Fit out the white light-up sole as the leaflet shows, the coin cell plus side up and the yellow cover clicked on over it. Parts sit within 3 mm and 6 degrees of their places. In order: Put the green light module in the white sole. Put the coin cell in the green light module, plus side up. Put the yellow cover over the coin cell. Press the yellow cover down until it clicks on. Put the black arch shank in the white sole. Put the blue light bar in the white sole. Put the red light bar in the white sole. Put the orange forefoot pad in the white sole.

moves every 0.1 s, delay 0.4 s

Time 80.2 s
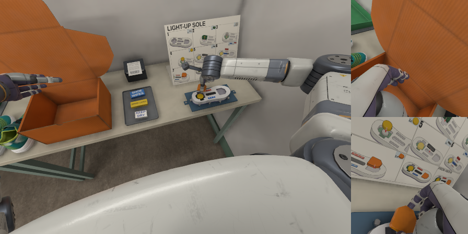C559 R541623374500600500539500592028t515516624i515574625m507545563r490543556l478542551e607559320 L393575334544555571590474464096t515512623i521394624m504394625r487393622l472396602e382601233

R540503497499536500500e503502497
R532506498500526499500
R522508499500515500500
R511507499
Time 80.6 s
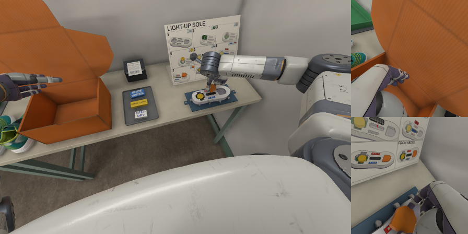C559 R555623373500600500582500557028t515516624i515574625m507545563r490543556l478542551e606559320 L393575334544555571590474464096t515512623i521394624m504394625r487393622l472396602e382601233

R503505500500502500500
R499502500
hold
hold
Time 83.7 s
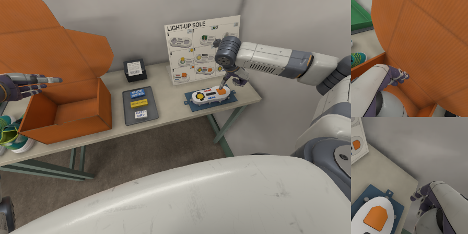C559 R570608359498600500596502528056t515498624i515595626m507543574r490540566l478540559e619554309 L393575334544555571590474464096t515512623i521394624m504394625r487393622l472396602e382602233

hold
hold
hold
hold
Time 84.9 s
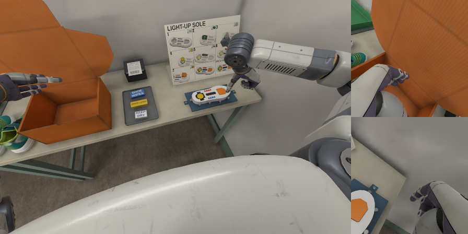C559 R572604352498600499596503527056t515498624i515595625m507543574r490540566l479539560e621551307 L393575334544555571590474464096t515512623i521394624m504394625r487393622l472396602e382601233

done
